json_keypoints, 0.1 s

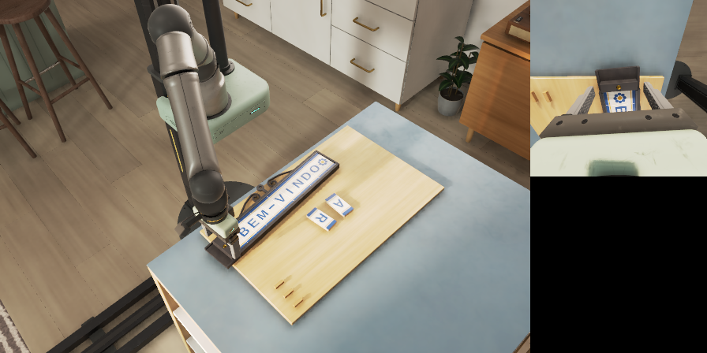R 499 -296 58, 0 2 -100, -100 -8 0, 89. Base. Camera 1144 -624 1091, -53 40 -75, 66 75 -7
{"arm": {"points": [499.3, -298.2, 178.0, 553.4, -291.9, 57.9, 444.4, -300.5, 58.2]}, "base": [0.0, 0.0, 0.000]}

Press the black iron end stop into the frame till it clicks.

{"arm": {"points": [500.5, -309.0, 223.7, 561.6, -302.0, 103.6, 438.4, -311.7, 103.9]}, "base": [0.0, 0.1, 0.000]}
